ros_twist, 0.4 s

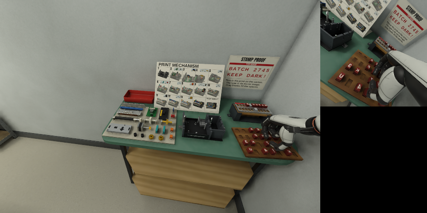R 535 -204 37, 0 0 -100, 98 21 0, 8, tips 24 46 155, 25 88 157, 9 62 105, -14 57 93, -31 55 85. Base. Camera 24 180 535, 77 22 -60, 28 -96 0

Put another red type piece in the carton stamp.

twist: {linear: {x: 0.001, y: -0.001, z: -0.024}, angular: {x: 0.00, y: 0.00, z: 0.00}}
gripper: {position: 0.008}
thumb: {thumb_x: 0.000, thumb_y: 0.000, thumb_z: 0.000}
index: {index_x: 0.000, index_y: 0.000, index_z: 0.000}
middle: {middle_x: 0.000, middle_y: 0.000, middle_z: 0.000}
ring: {ring_x: 0.000, ring_y: 0.000, ring_z: 0.000}
little: {little_x: 0.000, little_y: 0.000, little_z: 0.000}
cmd_vel: {linear: {x: 0.000, y: 0.000}, angular: {z: 0.000}}
